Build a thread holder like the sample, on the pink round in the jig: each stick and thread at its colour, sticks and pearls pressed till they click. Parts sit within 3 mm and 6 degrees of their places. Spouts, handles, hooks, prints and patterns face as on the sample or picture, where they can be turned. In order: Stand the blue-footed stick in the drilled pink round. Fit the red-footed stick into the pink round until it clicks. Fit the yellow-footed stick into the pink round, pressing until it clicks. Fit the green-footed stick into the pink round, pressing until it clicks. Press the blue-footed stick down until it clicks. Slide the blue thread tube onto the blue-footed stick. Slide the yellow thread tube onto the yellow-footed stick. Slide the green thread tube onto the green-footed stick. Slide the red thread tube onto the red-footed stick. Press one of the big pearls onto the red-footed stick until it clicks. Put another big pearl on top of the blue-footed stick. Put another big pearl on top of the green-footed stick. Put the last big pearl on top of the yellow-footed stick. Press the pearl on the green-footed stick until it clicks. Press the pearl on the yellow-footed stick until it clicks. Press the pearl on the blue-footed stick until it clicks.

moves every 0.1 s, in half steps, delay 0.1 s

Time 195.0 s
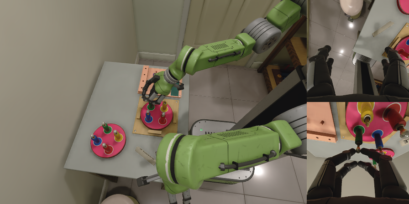C559 R493648346444583499508504400012t518487646i518515646m482507644r482491644e598599381 L513634266501600500473500596127t518574647i518426647m482426647r482574647e585588285

R501494502t500494500i500506500m500508501r500493501
R502478503t500493500m500510502r500492502
R507462510i500503500m500509502r500492502
R522462534500510497500
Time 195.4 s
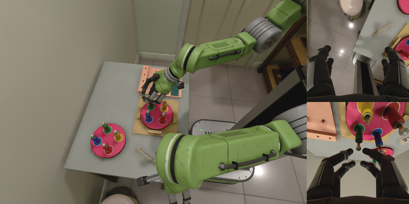C559 R493645346444583498508504400023t518481646i518520646m482515645r482484645e598599381 L512634266501600500473500596127t518574647i518426647m482426647r482574647e585588285

R534468562499522496500m500504501r500497501
R543488578499528496500i500501501
R546504582499532496500r500499500
R546516585499534496500r500499500
